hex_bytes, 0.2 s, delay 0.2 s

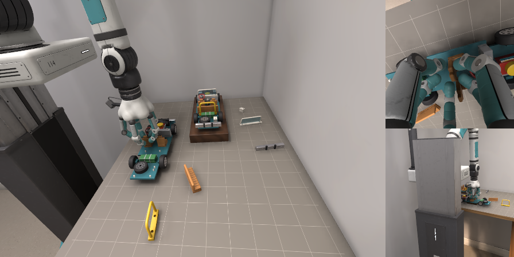R -198 336 485, 0 100 0, 97 0 24, 29, tips 0 -22 147, 22 -7 147, 13 18 146, -14 18 146, -21 -7 146. Base. Camera 406, -6 55 84, 99 11 0

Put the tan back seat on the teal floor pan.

6FB8B674B8027FE8E8C278007F180080D7FA80080D80D8007FA80D8007EE7FF7FE800800800
